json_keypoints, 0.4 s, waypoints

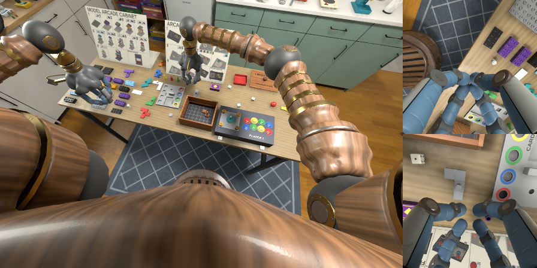R 730 140 891, -2 0 -100, 70 71 -2, 23, tips 0 -22 178, 20 0 177, 0 21 177, -20 0 177. L 454 519 988, 0 0 -100, 35 94 0, 5, tips 0 12 178, 13 0 177, 0 -12 178, -11 0 178. Base. Camera 86 19 1520, 40 4 -91, 11 -99 1
{"right": {"points": [732.2, 140.5, 1011.0, 714.6, 124.9, 891.4, 744.5, 155.2, 890.6], "thumb": [0.0, -21.6, 177.6], "index": [20.1, -0.1, 176.8], "middle": [0.2, 20.5, 176.9], "ring": [-19.7, -0.1, 176.9]}, "left": {"points": [454.2, 519.1, 1108.2, 458.6, 530.4, 988.2, 450.0, 507.4, 988.3], "thumb": [0.0, 12.4, 178.4], "index": [12.6, 0.1, 177.3], "middle": [0.4, -11.8, 177.9], "ring": [-11.2, 0.2, 177.8]}, "base": [0.0, 0.0, 0.000]}

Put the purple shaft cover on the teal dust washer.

{"right": {"points": [773.5, 184.6, 1001.4, 756.8, 167.8, 881.5, 789.6, 201.3, 881.4], "thumb": [0.0, -23.7, 178.7], "index": [23.4, -0.2, 179.0], "middle": [0.2, 22.8, 179.2], "ring": [-23.0, 0.0, 179.1]}, "left": {"points": [454.1, 519.3, 1108.2, 457.8, 528.2, 988.2, 450.7, 509.5, 988.2], "thumb": [0.0, 10.2, 176.9], "index": [10.3, 0.1, 176.9], "middle": [0.5, -8.9, 176.5], "ring": [-8.3, 0.3, 176.3]}}
